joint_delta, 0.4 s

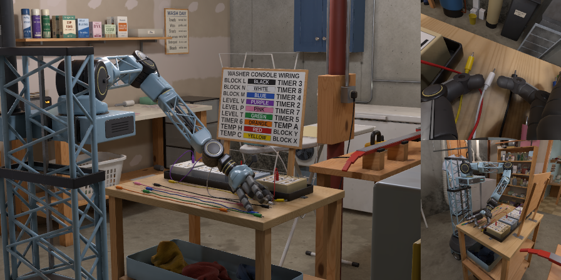R joints -22 86 -47 114 -131 10 -49, 550 -416 13, 5 -82 -57, -98 -15 14, 21, tips 0 -23 158, 30 125 157, 0 21 160, -30 124 158. Torso joints 679. Base. Camera -1437 -1425 607, 83 53 -16, 53 -85 -1

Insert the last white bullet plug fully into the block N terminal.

R427618382436590275550496t500503501i500500500m500496500r500501500
